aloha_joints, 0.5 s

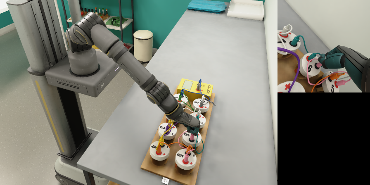R joints 44 54 29 81 0 9 -34, 630 -181 99, 14 0 -99, 99 0 14, 0, tips 29 55 86, 17 36 53, 5 33 53. Torso joints 581. Base. Camera 659 -736 730, -30 71 -63, 92 38 -1
[0.763, 0.940, 0.511, 1.409, 0.003, 0.161, -0.593, 0.00, 0.029, 0.055, 0.086, 0.017, 0.036, 0.053, 0.005, 0.033, 0.053, 0.581, 0.000, 0.000, 0.000]

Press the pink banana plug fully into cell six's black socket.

[0.760, 1.012, 0.510, 1.396, -0.011, 0.116, -0.613, 0.00, 0.029, 0.055, 0.086, 0.017, 0.036, 0.054, 0.005, 0.034, 0.054, 0.581, 0.000, 0.000, 0.000]
